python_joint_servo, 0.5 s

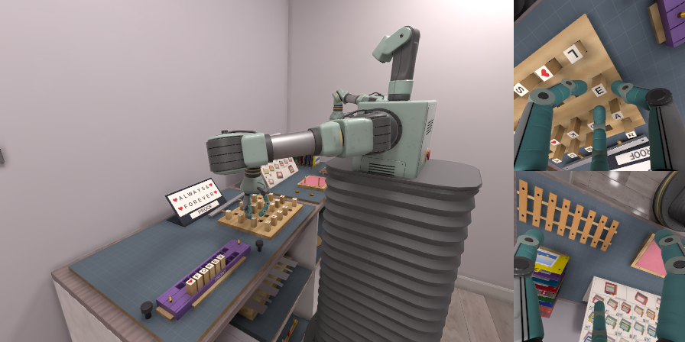R joints 113 64 -107 49 -128 123 31, 471 -643 278, 0 0 -100, 0 100 0, 142, tips 0 -82 147, 71 41 147, -71 41 147. L joints 83 55 -98 121 -130 97 134, 411 259 87, 0 0 -100, -12 99 0, 36, tips 0 26 147, 23 -13 147, -23 -13 147. Torso joints 382. Base. Camera -131 872 492, 62 -73 -28, -77 -64 -2
right.servo_j([1.970, 1.125, -1.860, 0.851, -2.238, 2.150, 0.534])
right.gripper.move(0.142)
right.move_thumb(0.000, -0.082, 0.147)
right.move_index(0.071, 0.041, 0.147)
right.move_middle(-0.071, 0.041, 0.147)
left.servo_j([1.455, 0.960, -1.708, 2.107, -2.264, 1.689, 2.345])
left.gripper.move(0.036)
left.move_thumb(0.000, 0.026, 0.147)
left.move_index(0.023, -0.013, 0.147)
left.move_middle(-0.023, -0.013, 0.147)
torso.move(0.382)
base.move(0.000, 0.000, 0.000)

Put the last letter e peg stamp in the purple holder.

left.servo_j([1.421, 0.953, -1.706, 2.090, -2.280, 1.661, 2.373])
left.gripper.move(0.027)
left.move_thumb(0.000, 0.020, 0.147)
left.move_index(0.018, -0.010, 0.147)
left.move_middle(-0.018, -0.010, 0.147)
